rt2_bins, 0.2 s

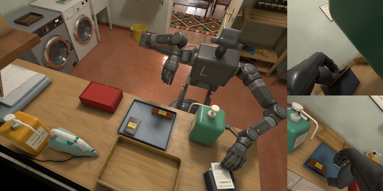R 440 -247 243, 14 0 -99, 99 1 14, 52, tips 15 13 124, 21 80 125, 4 81 125, -12 81 121, -28 82 109. L 756 129 92, 74 -34 -57, -52 24 -82, 0, tips 15 -42 124, 21 -53 126, 5 -53 125, -13 -53 121, -28 -51 109. Base. Camera 1118 -174 897, -60 -21 -77, -36 93 3

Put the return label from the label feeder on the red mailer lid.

0 128 128 128 128 128 128 116 128 128 128 128 128 128 128 128 128 128 128 128 128 128 128 131 130 152 128 128 128 254 127 130 129 128 127 129 128 127 129 128 128 128 128 128 128 128 128 128
